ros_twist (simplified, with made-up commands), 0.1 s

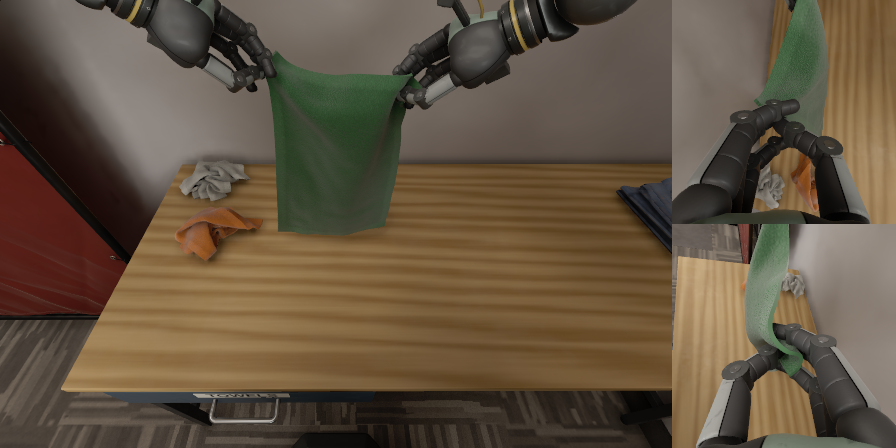R 592 -104 1231, 35 68 -64, 92 -14 35, 0, tips 0 -5 144, 23 -8 142, 0 13 150, -23 -8 142. L 593 115 1255, 39 -63 -67, -87 -2 -49, 0, tips 0 -3 140, 23 7 142, 0 -14 150, -23 9 141. Base. Head 0 49. Camera 133 0 1443, 66 0 -75, 0 -100 0

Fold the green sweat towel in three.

right_twist: {linear: {x: 0.030, y: -0.013, z: 0.047}, angular: {x: -0.10, y: -0.06, z: -0.08}}
right_gripper: {position: 0.000}
right_thumb: {thumb_x: 0.000, thumb_y: 0.000, thumb_z: 0.000}
right_index: {index_x: 0.000, index_y: 0.000, index_z: 0.000}
right_middle: {middle_x: 0.000, middle_y: 0.000, middle_z: 0.000}
right_ring: {ring_x: 0.000, ring_y: 0.000, ring_z: 0.000}
left_twist: {linear: {x: 0.023, y: -0.008, z: -0.005}, angular: {x: -0.18, y: 0.24, z: 0.31}}
left_gripper: {position: 0.000}
left_thumb: {thumb_x: 0.000, thumb_y: 0.000, thumb_z: 0.000}
left_index: {index_x: 0.000, index_y: 0.000, index_z: 0.000}
left_middle: {middle_x: 0.000, middle_y: 0.000, middle_z: 0.000}
left_ring: {ring_x: 0.000, ring_y: 0.000, ring_z: 0.000}
cmd_vel: {linear: {x: 0.000, y: 0.000}, angular: {z: 0.00}}
head: {pan: 0.00, tilt: 0.00}
